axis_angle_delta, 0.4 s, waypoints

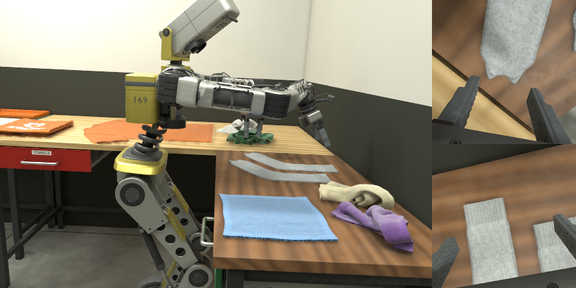R 586 -10 925, 48 -2 -88, -3 -100 0, 110. L 361 212 891, 0 0 -100, -88 -47 0, 56. Base. Camera 135 -1266 1184, 5 97 -22, 100 -4 5

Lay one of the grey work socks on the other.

right position: 2.0 2.1 -3.4; rotation: 0.17 0.77 -0.62 0.8; gripper: 7.6
left position: 0.4 -0.8 -2.1; rotation: -0.30 -0.39 0.87 0.1
base: 0.0 0.0 0.0
